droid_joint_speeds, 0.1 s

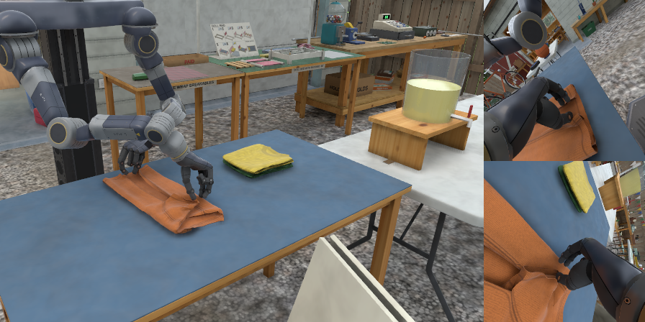R joints -11 51 -25 49 39 -69 -72, 605 64 40, 33 -11 -94, -3 99 -13, 19, tips 15 30 124, 23 64 126, 6 64 125, -10 40 66, -21 39 60. L joints 82 23 -109 107 69 -69 -62, 312 3 32, 0 -30 -95, -1 95 -30, 20, tips 15 -29 124, 24 -64 125, 6 -65 125, -10 -40 66, -22 -40 59. Torso joints 566. Base. Camera 1480 -600 639, -66 63 -41, 68 73 3

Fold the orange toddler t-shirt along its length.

[0.08, 0.00, 0.10, 0.43, 0.05, -0.52, 0.46, 0.78, 0.000, 0.000, 0.000, 0.000, 0.000, 0.000, 0.000, 0.000, 0.000, 0.000, 0.000, 0.000, 0.000, 0.000, 0.000, 0.04, 0.17, 0.18, 0.47, -0.10, -0.23, 0.52, 0.78, 0.000, 0.000, 0.000, 0.000, 0.000, 0.000, 0.000, -0.012, 0.001, 0.000, 0.000, 0.000, 0.000, 0.000, 0.000, -0.002, 0.000, 0.000, 0.00]
